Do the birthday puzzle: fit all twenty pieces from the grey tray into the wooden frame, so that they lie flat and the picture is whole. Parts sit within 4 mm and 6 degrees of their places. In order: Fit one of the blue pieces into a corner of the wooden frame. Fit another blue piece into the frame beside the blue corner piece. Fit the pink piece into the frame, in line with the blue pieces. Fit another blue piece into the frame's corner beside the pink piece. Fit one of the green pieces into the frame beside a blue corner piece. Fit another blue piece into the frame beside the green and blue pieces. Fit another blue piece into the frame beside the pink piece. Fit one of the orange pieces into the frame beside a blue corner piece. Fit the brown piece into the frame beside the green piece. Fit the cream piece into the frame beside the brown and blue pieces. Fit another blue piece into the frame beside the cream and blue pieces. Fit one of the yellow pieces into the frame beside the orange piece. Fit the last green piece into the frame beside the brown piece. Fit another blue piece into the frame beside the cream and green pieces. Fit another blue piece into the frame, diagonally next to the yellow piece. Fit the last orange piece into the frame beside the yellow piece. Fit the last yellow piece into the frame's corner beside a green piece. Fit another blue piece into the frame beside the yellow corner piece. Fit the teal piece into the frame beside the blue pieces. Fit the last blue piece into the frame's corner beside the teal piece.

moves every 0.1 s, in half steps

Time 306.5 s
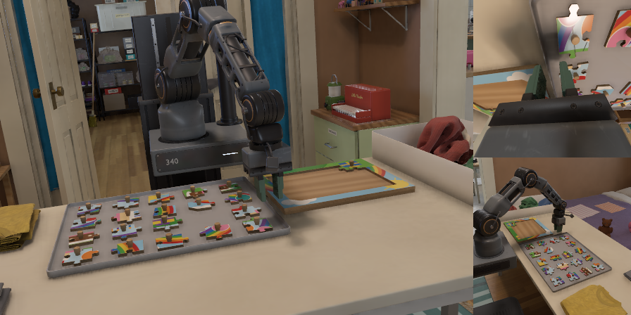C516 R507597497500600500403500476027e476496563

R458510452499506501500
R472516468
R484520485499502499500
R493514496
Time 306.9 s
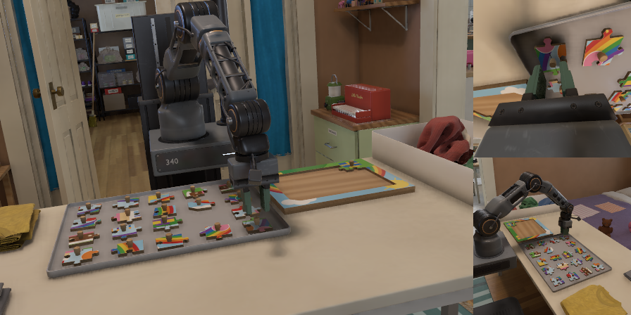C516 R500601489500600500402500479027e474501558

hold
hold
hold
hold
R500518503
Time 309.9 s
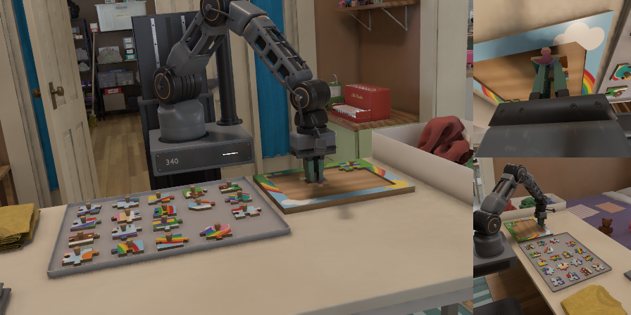C516 R536597524499600499403499477011e491492577

R574500579
R573500577
R573502577
R574502579501498499500
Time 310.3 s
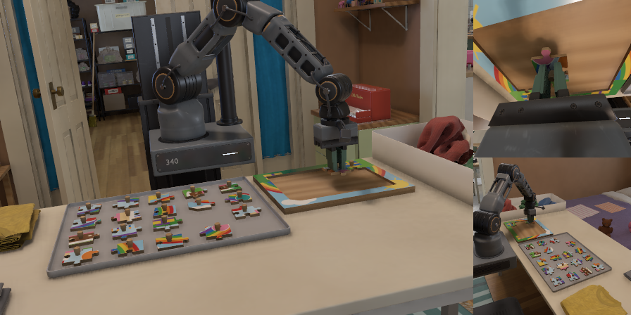C516 R555597543499600499403499477011e498493584

R573502577
R568504570
R558506561
R547510553
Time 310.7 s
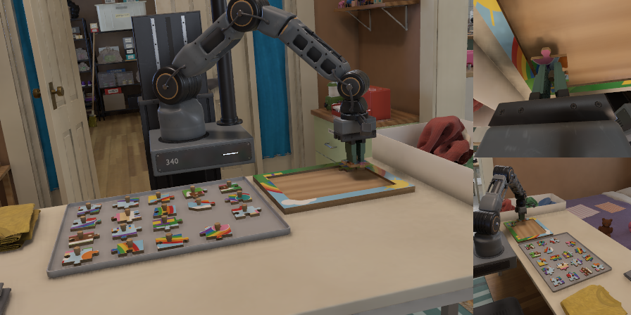C516 R570597557500600499403499476011e506497591

R532514536
R519516524
R507510510
R500504506
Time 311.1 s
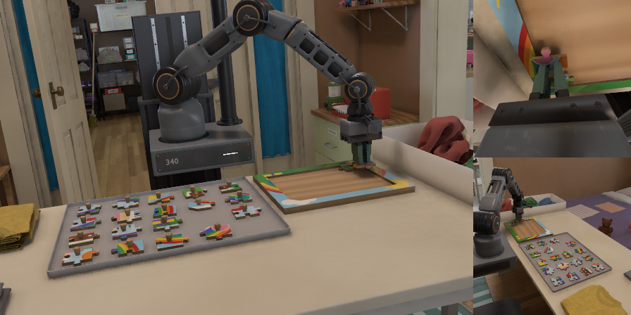C516 R574600561500600499403500476011e509501593

hold
hold
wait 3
R497512503
R494524503500498500500
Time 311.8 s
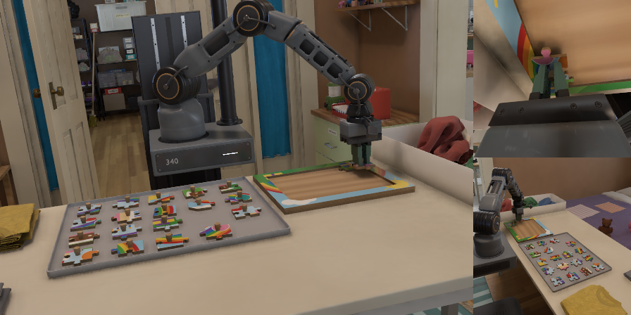C516 R573601561500600499403500476011e510501593

R496524502
R499516501
R500512503
R499510504
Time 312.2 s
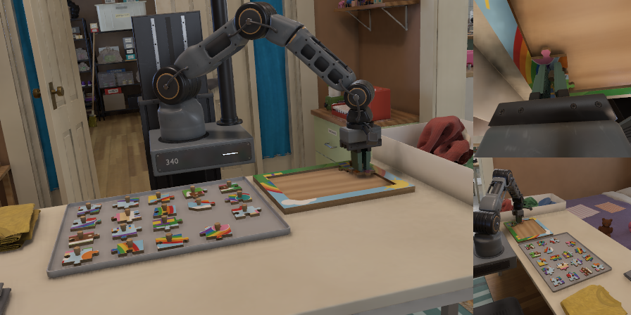C516 R573605561500600500403500476011e511503593

R499510504
R499508504
R499504501500498500500
R499502501
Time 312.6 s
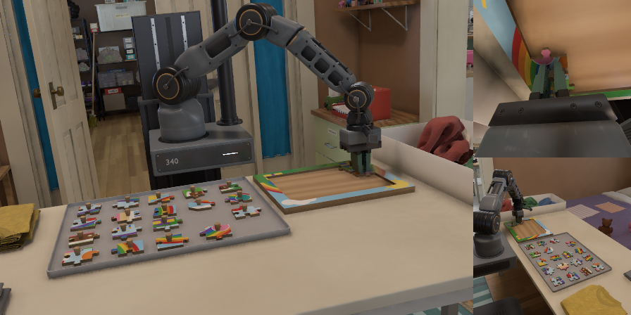C516 R573606561500600500403500475011e511504593

hold
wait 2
R500502503499500501516
hold
hold
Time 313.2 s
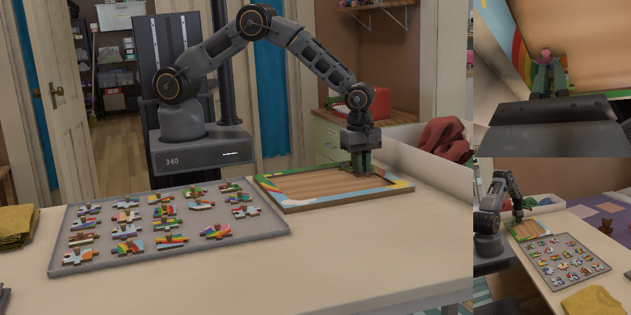C516 R573606561499600499403499475011e511504593

hold
hold
hold
hold
R497500503
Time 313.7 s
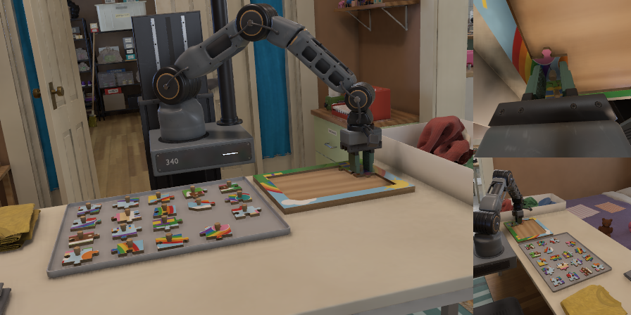C516 R573606561499600499403499475027e511504593

hold
hold
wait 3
R493474499
R483448489
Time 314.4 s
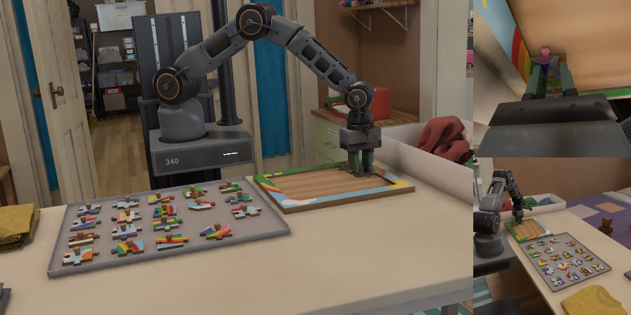C516 R573604561499600499403499475027e510502593

R455452466
R429474444500502500500
R416490434
R415498433500502500500
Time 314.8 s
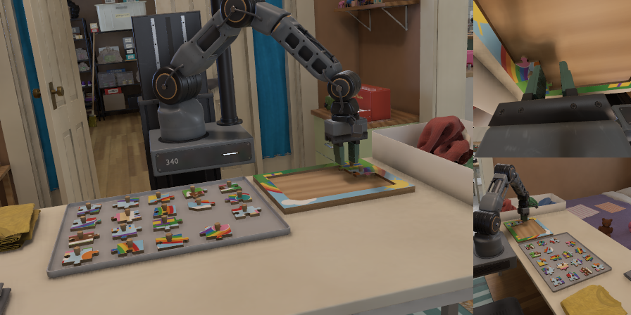C516 R559597550500600500403499476027e501494589

R415502433
R415502433500504500500
R415500433
R415500433499502501500
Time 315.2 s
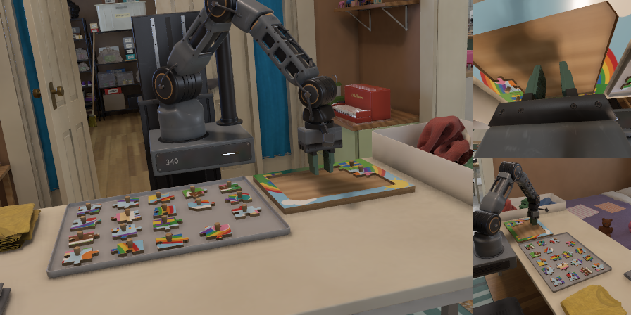C516 R541597535500600500403500477027e492490581

R415502433499502501500
R415502433499504501500
R415500433
R415500433500502500500
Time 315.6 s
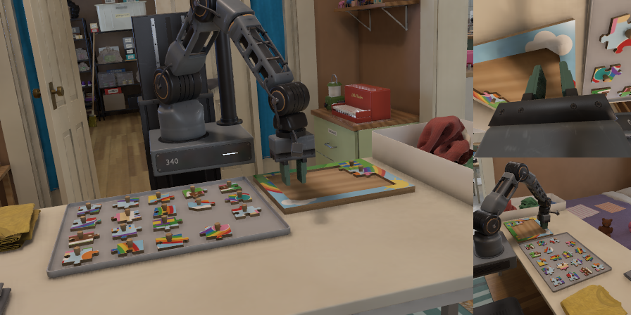C516 R524597521500600500402500479027e483489574

R415500433500502500500
R415500433499504501500
R415502433
R415502433
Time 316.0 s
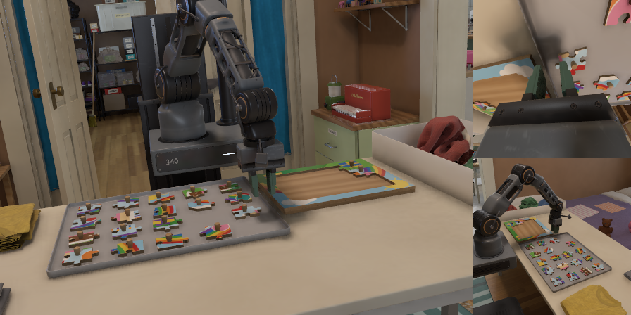C516 R503597504499600500402499481027e474491567

R416502434499502499500
R419502437
R429506444499502501500
R442510456
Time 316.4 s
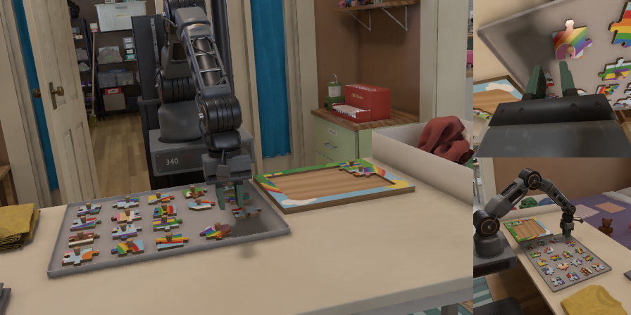C516 R485597490500600500402500483027e466495559

R461516471
R477520484
R490516493
hold
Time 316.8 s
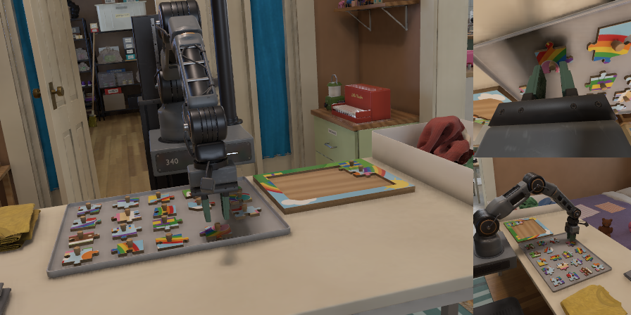C516 R479601485499600500402499483027e464499556

hold
R500500506
hold
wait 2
R499518504
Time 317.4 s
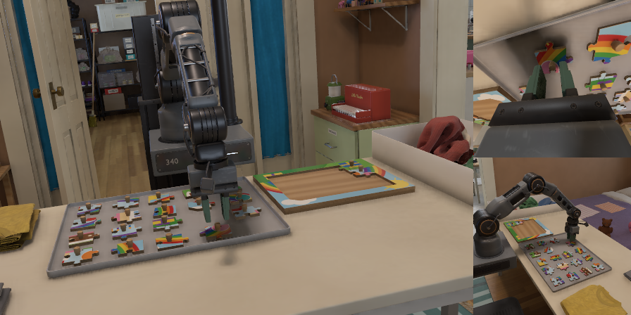C516 R479601485499600499402499483027e464499556

R499534504
R499534504500502500500
R500524503
R499512504500500500500
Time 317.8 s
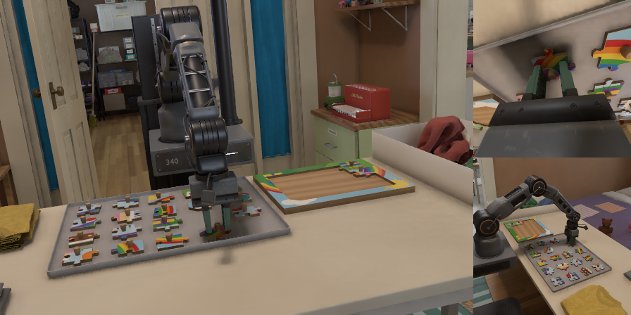C516 R479607485499600500401499484027e464503554

R500504503
hold
R500500503500500500473
hold
R499500504
hold
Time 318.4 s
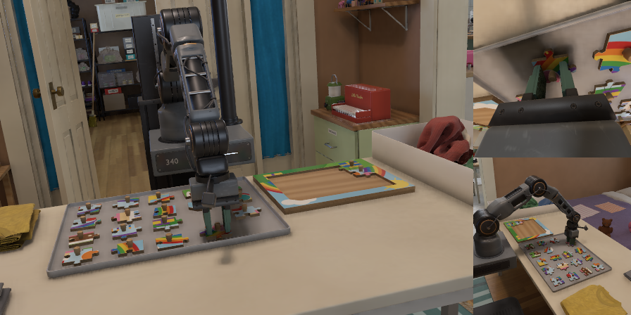C516 R479608485499600500401499483027e464503553

hold
hold
hold
hold
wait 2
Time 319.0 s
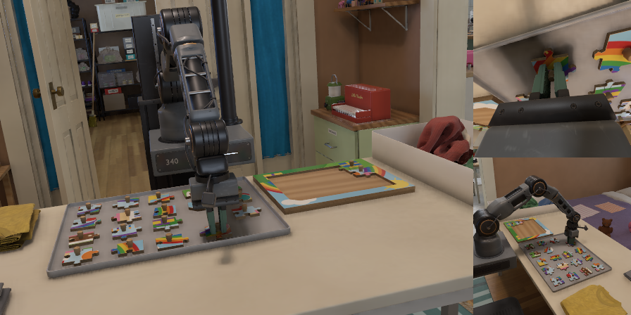C516 R479608485499600500401499483011e464503553

R503474506
R512450511
R536448529
R563460546500498500500
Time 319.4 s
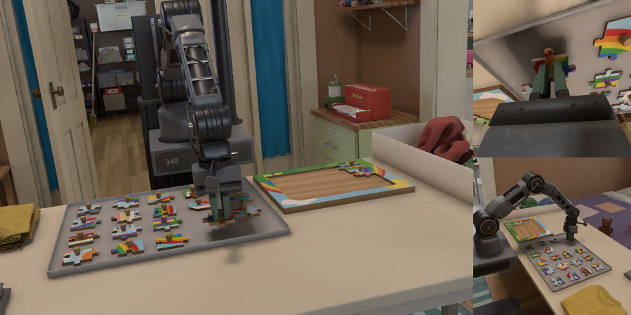C516 R483600487499600499401499483011e466498558

R584478557
R588492561
R588500561500498500500
R589502563
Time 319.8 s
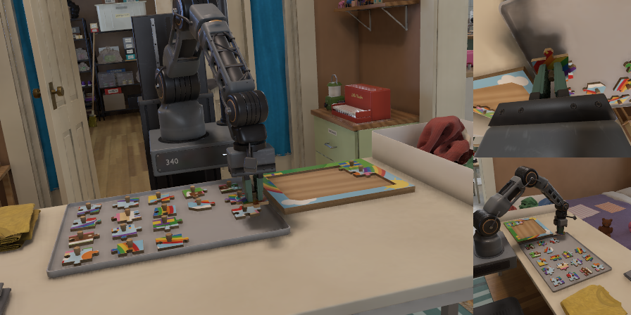C516 R499596498499600499402499482011e474493565

R589500563501498499500
R589500563501498499500
R588500561
R589502563499498499500
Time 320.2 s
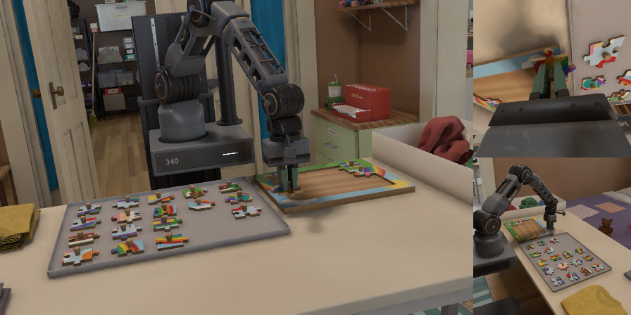C516 R520596511499600500402499481011e484492571

R589502563499496499500
R588500561
R589500560501498499500
R589502560
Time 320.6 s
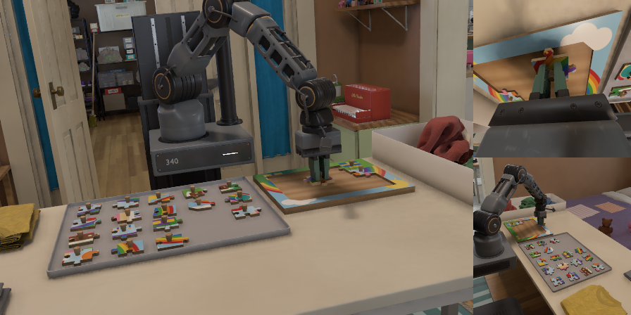C516 R542596525500600499402500479011e493494577

R589502563500498500500
R589500563500498500500
R586502560
R581504557500498500500
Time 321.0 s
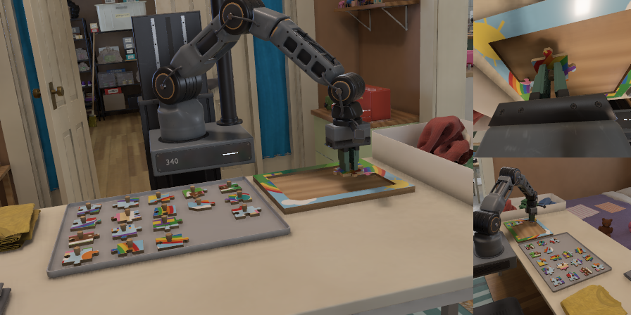C516 R562597538499600499403499478011e503500583

R569506549
R556510540
R539514529
R523516519
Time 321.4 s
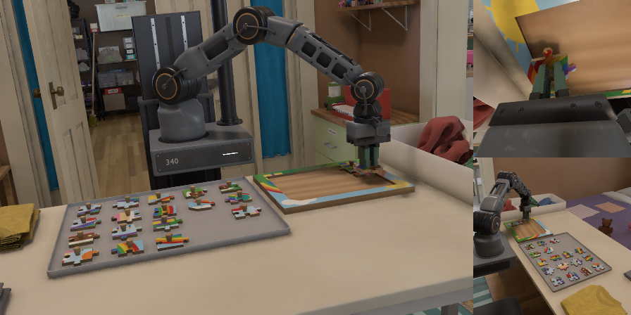C516 R575599547499600499403499477011e510506587

R509510511
hold
hold
hold
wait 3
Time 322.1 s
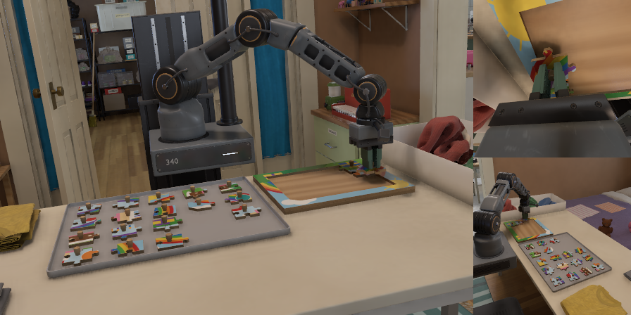C516 R577600548500600499403499477011e511507587

R496514502500502500500
R496524502500506500500
R496522502
R497516503
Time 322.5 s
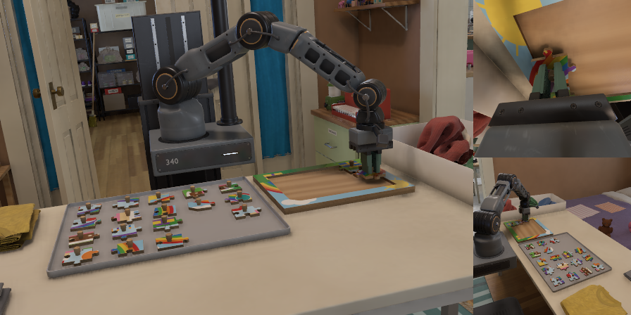C516 R576603548499600499402499480011e512509586

R497512503
R499510501
R499508504
R499508504
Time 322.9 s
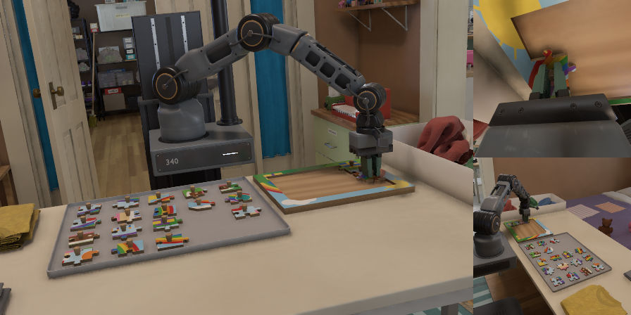C516 R576605547500600499402499479011e512510586

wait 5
R497502503500500500516
hold
hold
hold
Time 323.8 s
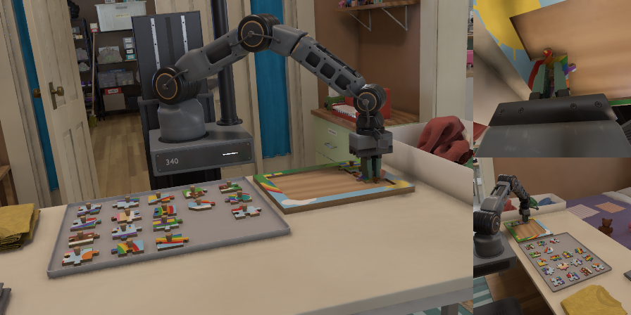C516 R576606548500600499402499479011e512511586

hold
hold
hold
hold
R492474503499502499500
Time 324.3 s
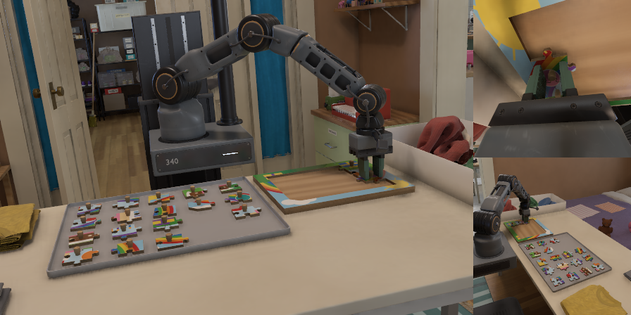C516 R576606548499600500402499479027e512511586

R479450502499506499500
R446454501500520500500
R414476501501532501500
R397490499500540500500
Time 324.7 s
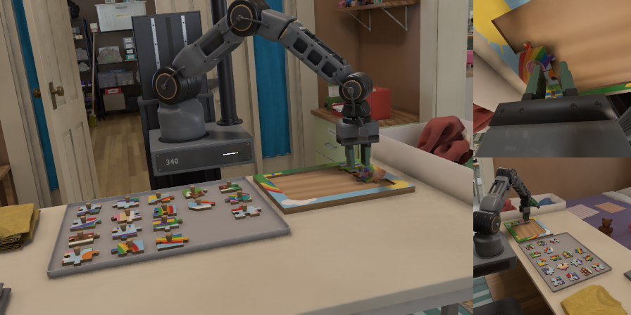C516 R568598548500600499401500490027e505498587

R392496497499546501500
R392500500500550503500
R394500501501554501500
R394500499500556500500
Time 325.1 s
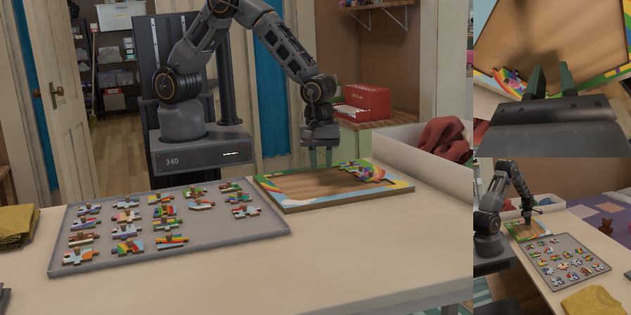C516 R542597547500600500405500530027e493487587

R394502499499558501500
R395502500499558501500
R395500500500560500500
R394500499500562500500
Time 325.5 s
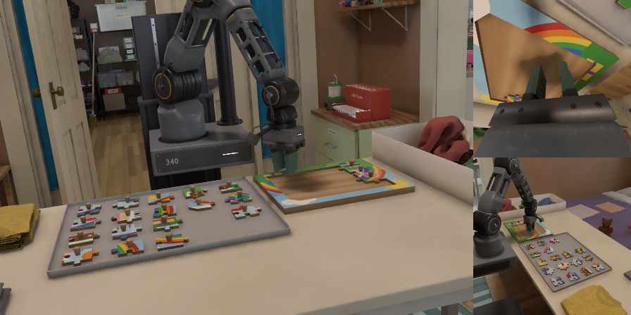C516 R519597546500600500428500569027e481479587

R394502499500562503500
R394502499500562503500
R394500499500562500500
R394500499500562500500
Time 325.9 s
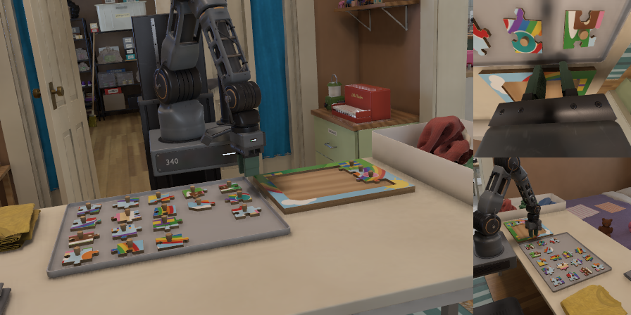C516 R495597546500600500467500595027e470475588

R395502500499560501500
R394502499500558503500
R394500499500556503500
R395500497499554501500
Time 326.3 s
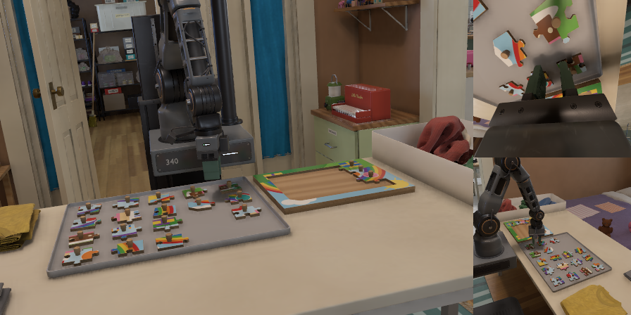C516 R472597545500600500512500599027e459472588

R395502497499550501500
R395502497500546500500
R401504497500542500500
R414506498500534503500
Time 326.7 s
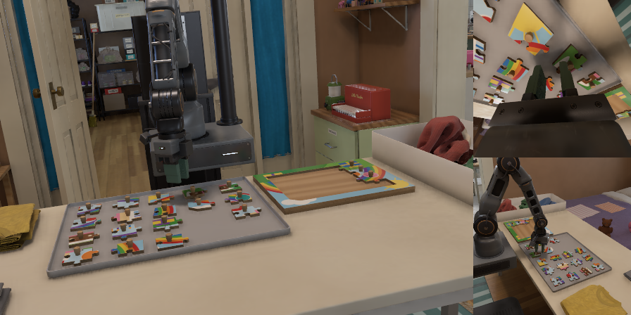C516 R449597545501600500546500589027e449471588

R428512498500524503500
R449518499499514501500
R470520499
R487514499
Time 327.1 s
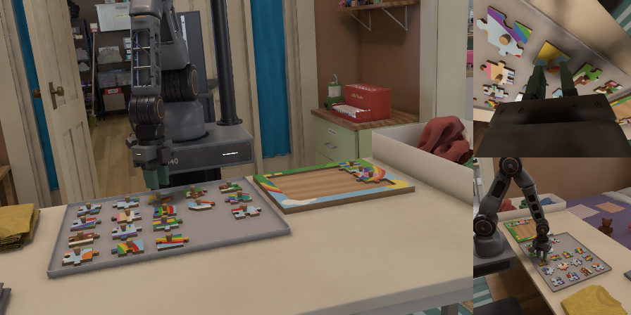C516 R438600545500600500557500582027e443473584

hold
R499502501
hold
hold
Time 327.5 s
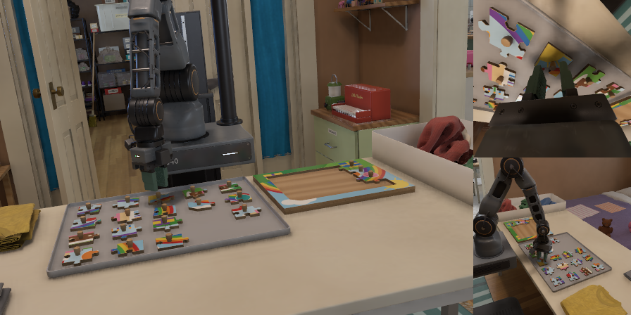C516 R438601544500600500557501582027e443474584

hold
R500520503
R500536503
R500534503
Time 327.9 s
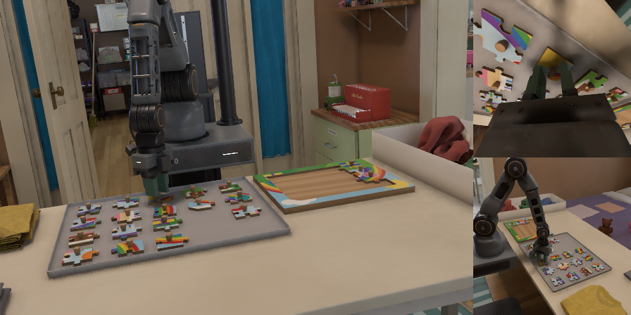C516 R438606544500600500557500582027e443476580

R499524504
hold
R499504501
hold
R499502501500500500473
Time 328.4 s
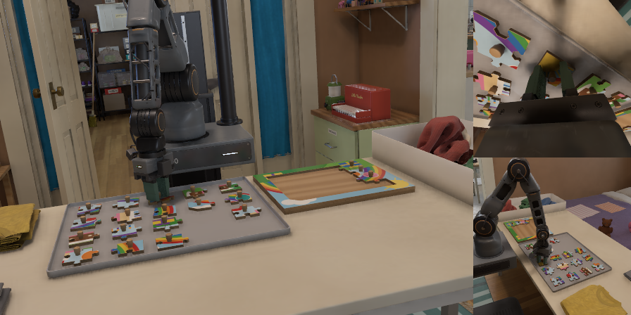C516 R438608544500600500557501582027e442478577

hold
hold
hold
hold
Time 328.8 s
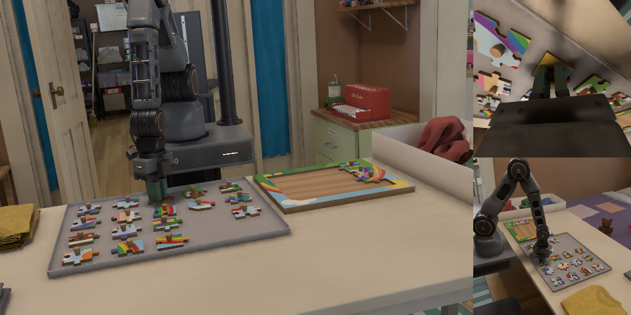C516 R438608544499600500557501582011e442478577

hold
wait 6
R504476501500496500500
R513452501500490500500
R544448500500474500500
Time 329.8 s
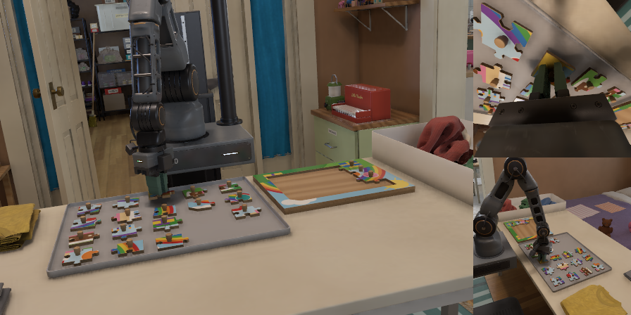C516 R439602544499600500554501584011e444474582

R579460498501458499500
R600478496501446499500
R606494496500438497500
R609502496500432497500
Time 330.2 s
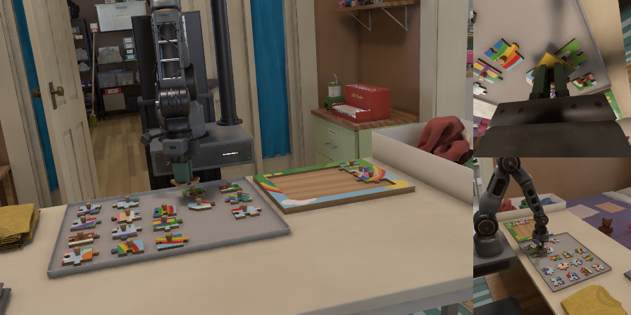C516 R459597543499600500518500598011e453472587

R609502496501428499500
R612502496501424499500
R612502496500422497500
R612502496499420499500
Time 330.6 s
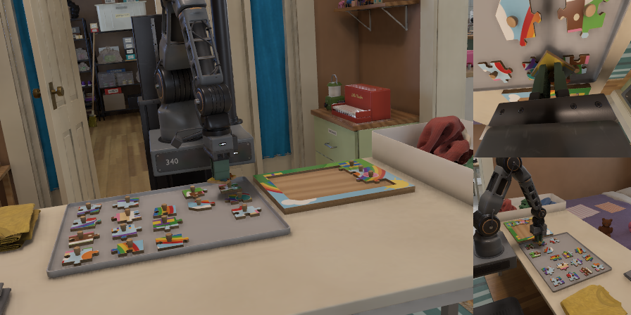C516 R480597541499600500469500595011e464474586

R609502496500416500500
R610504494501414499500
R610504494501416499500
R612502496500416497500
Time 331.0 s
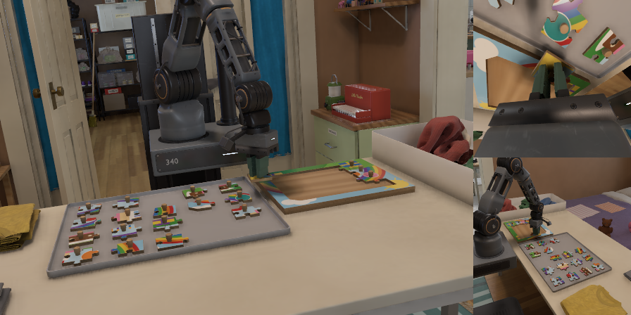C516 R507597539499600500415499552011e476478584

R612502496500416497500
R610502494500416500500
R610504494500418500500
R610504497500420500500
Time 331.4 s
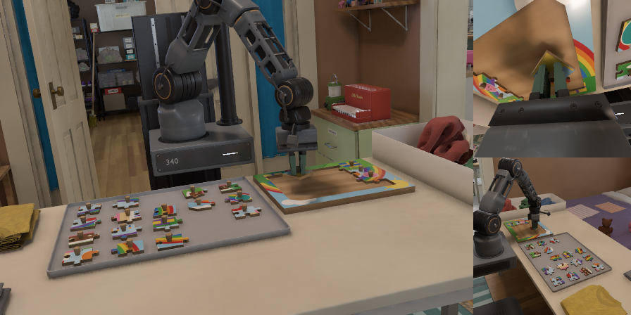C516 R532597537499600500400499491011e488486583

R610502497500424497500
R610502494500428497500
R607504494499432499500
R606504496499438499500
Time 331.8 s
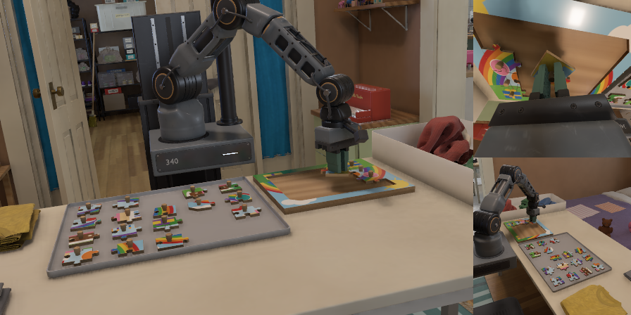C516 R553597536499600500416499445011e500497582

R600504496499444499500
R586508496500456500500
R569512500501468499500
R547516500500482497500
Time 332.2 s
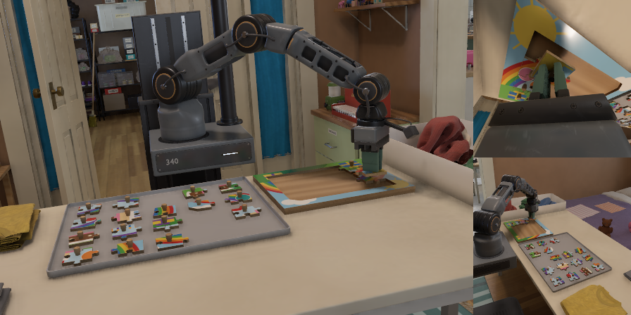C516 R574597535499600500443499418011e510512581

R527516501499494499500
R511512503
hold
hold
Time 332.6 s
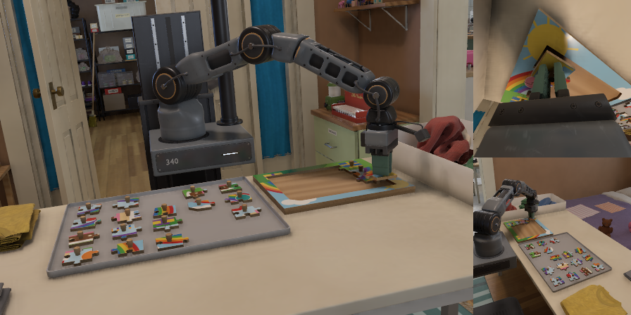C516 R580600534499600499447499415011e512518580

hold
R497500503500500500500
hold
hold
